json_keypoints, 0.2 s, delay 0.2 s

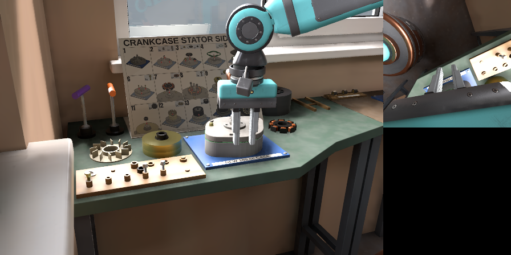R 601 4 108, -1 0 -100, 98 18 -1, 22. Base. Camera 611 690 396, 14 -92 -36, -99 -14 -1
{"arm": {"points": [601.4, 4.3, 227.5, 580.1, 0.4, 107.7, 621.3, 7.7, 107.4]}, "base": [0.0, 0.0, 0.000]}

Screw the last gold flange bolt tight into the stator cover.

{"arm": {"points": [679.8, 32.1, 222.9, 669.0, 14.1, 102.9, 690.5, 50.0, 102.9]}, "base": [-0.1, 0.0, 0.000]}
